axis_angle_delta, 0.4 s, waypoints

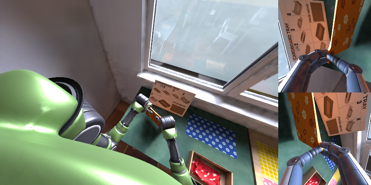R 399 -73 253, 63 -23 -74, 70 -26 67, 0, tips 0 -16 143, 12 -3 143, -12 -3 144. L 470 118 253, 63 -23 -74, -69 26 -67, 0, tips 0 16 143, 12 2 144, -12 3 143. Base. Camera 95 32 1010, 50 25 -83, 45 -89 0

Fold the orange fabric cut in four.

right position: 0.4 -4.8 0.3; rotation: -0.03 -0.05 -1.00 7.7; thumb: 0.0 2.3 -1.1; index: 0.0 -1.5 -1.0; middle: 0.0 -1.8 -1.0
left position: 2.9 -5.9 0.4; rotation: -0.03 0.00 -1.00 7.9; thumb: 0.0 -2.3 -1.2; index: 0.0 1.7 -1.0; middle: 0.0 1.6 -0.9
base: 0.0 0.0 0.0
